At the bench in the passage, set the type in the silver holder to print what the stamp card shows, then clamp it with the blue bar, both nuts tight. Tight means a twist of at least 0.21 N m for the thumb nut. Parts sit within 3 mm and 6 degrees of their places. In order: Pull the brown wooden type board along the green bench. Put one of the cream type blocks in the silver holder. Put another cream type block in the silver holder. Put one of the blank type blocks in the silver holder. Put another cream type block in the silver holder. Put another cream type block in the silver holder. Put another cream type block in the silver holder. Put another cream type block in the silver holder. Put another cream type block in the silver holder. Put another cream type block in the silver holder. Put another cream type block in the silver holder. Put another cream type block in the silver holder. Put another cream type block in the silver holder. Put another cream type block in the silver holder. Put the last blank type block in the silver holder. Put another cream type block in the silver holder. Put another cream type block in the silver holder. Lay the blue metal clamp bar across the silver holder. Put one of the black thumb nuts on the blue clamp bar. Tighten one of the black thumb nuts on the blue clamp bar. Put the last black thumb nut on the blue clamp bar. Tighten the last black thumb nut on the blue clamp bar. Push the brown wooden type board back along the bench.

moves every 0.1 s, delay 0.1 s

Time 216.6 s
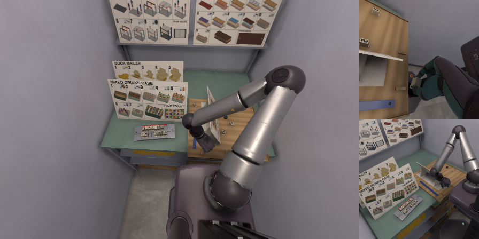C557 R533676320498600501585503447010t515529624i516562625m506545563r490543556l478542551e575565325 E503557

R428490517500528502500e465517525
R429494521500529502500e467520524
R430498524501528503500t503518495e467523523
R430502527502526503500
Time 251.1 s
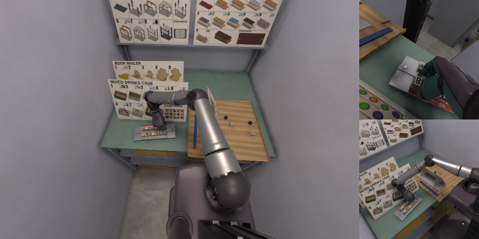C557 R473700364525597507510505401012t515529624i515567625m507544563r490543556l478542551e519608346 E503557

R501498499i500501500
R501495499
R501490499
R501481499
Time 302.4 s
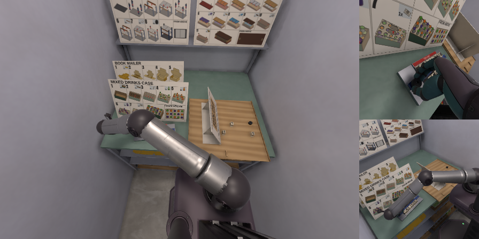C557 R424698354502600504584496554019t515528624i524561625m505562625r490543556l478542550e468595308 E503557

hold
Rt502520494i498491497m500491496
Rt500508498i499496499m500496499
Rt500499500i500501500m500501500
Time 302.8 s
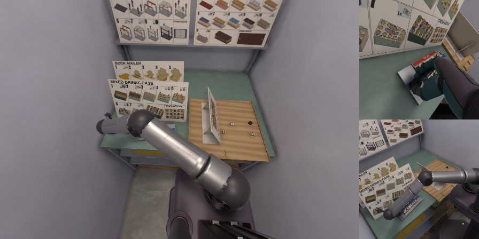C557 R424698354502600503584496554019t516528624i524561625m505562625r490543556l478542550e468595308 E503557

Rt500497500i500503500m500503500
Rt500496500i500505500m500505500
Rt499495500i500507500m500507500r500498503l500499501
Rt499497500i500506500m501505500r500498506l501498505
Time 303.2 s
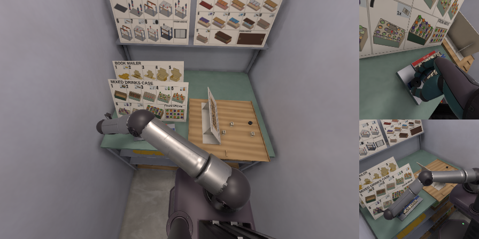C557 R424698354502600503584496554027t516524624i524566625m505566625r490543556l478542550e468595308 E503557

Rt499500500r500498506l500498504
R501499499500497500500t500501500r500500503l501499506
R500499499500481499500r500500502e501485494
R498498498499460499500r500500502l501499504
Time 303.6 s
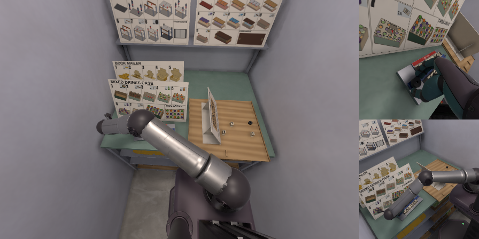C557 R424698354502600503583496556033t515523625i524571625m506570625r490540562l479540556e468595308 E503557

R498497498499444499500r500500502l500500502
R500497498499438500500r500500502e514453492
R502498499500436500500r500500502l500500501
R502498498500437500500
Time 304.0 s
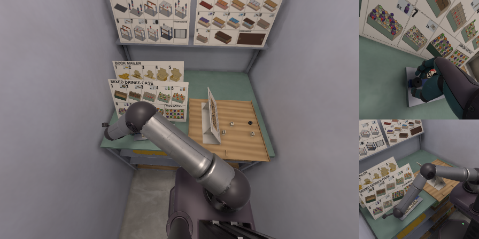C557 R423697354501600503533496594033t515523625i524571625m506570625r490540565l478539559e471582306 E503557

R503499497500444500500
R503499497500453501500e505482491
R503500497500460501500
R503500497499462500500e522493523
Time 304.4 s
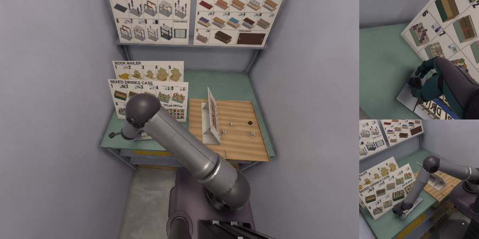C557 R423697354499600504468496595033t515523625i524571625m506570625r490540566l479539560e475572304 E503557

R503500498499461499500e544499552
R503499501499459500500
R501498502500453502500
R500498500500446502500
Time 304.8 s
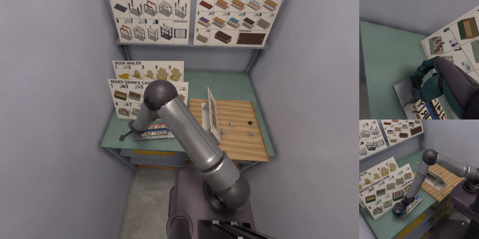C557 R424698353499600502427498569033t515523625i524571625m506570625r490540566l479539560e486570316 E503557

R500497501500440502500
R501496503500438502500
R502497505500437502500e548552539
R502497505500437502500
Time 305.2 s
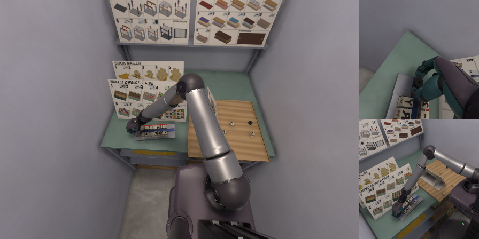C557 R424698352498600500400498503033t515523625i524571625m506570625r490540566l479539560e509580337 E503557

R501498504499436502500
R500498503499436501500
R501499502499448501500t500506500i500490500m500495500
R500498501499469501500
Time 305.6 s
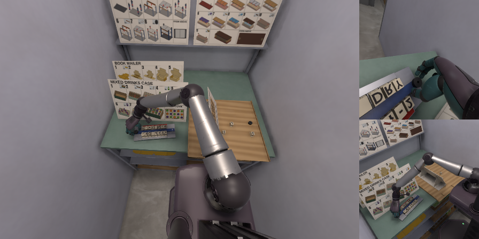C557 R424698353498600498426497433033t515523625i524570625m506570625r490540566l479539560e512598343 E503557

Rt500505500i500495500m500495500
R501498500t500500499i499500500m500495500
R501499500500512500500t500502500i499498500m500499500
R500499499500532500500t501512497i499492498m500495498r500500499l500500499
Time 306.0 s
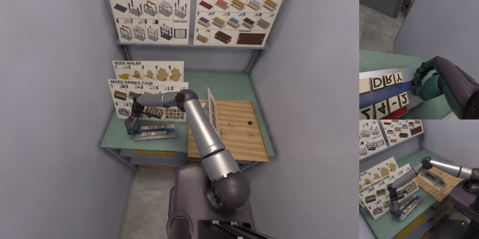C557 R424698353498600497439496421024t515527624i524565626m506565626r490540566l479539560e507605342 E503557

R501499499500551500500t502521494i499488496m499492496r500500497l501500497
R501498498500561500500t502523492i498487495m499490495
R501498498500564500500i498488496r500500497l501501497
R500498498501564500500t503524491i498487495m500489495r500500497l501500497
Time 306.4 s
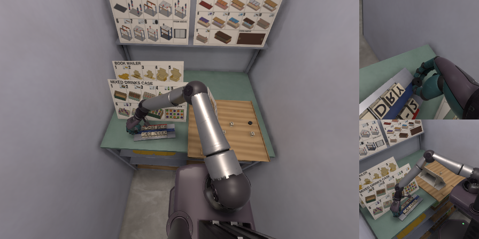C557 R423698353497600498405497468020t514529624i524562625m506565625r490540563l479539557e515595343 E503557

R500499498501564500500t504527490i498486495m500488495l500500498
R500499498501564500500r500500497l500500498e434453448
R501498499501559500500m499487495l500500498
R502498499502551500500t506526491r500501497l500501498
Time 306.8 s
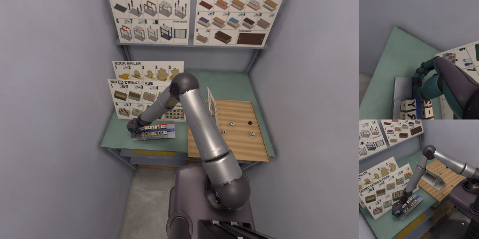C557 R423698353497600500410497544019t513530624i525561625m506565625r490540560l479539554e504577332 E503557

R502498500502544499500
R502499499501539499500
R500498500501535500500t505524491r500501499l500501498
R500498500501532500500e465506456
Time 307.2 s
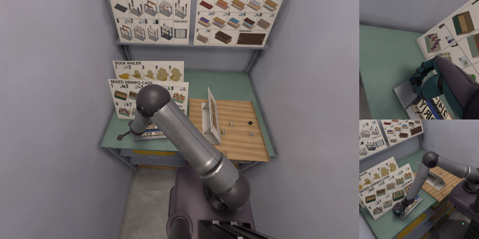C557 R424698353498600502445497584019t516531624i525563625m505565625r490541557l479540553e482570311 E503557

R500498499501531500500e482508481
R500498499501532499500t502524491m500489495r499501499l500501500
R500498500500542499500
R500498500500552499500t501523491r499501499
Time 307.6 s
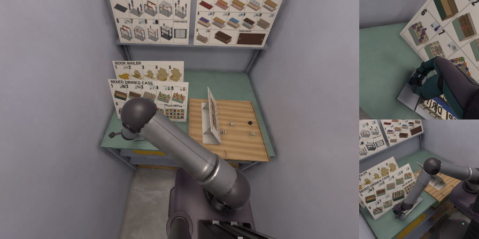C557 R424698353499600504481496598019t517530624i525562625m505564625r490542556l478542551e473572301 E503557

R500498499499560500500
R500498498499563500500
R500498498499564500500t502525491e485550508
R500498498499560500500
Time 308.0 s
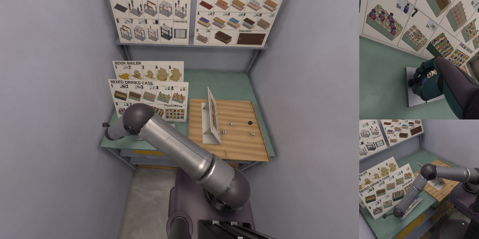C557 R423698354501600503551497586019t516529624i525562625m506564625r489543556l478542551e470582304 E503557

R501498497500542499500
R501498497
R501498497500506500500
hold
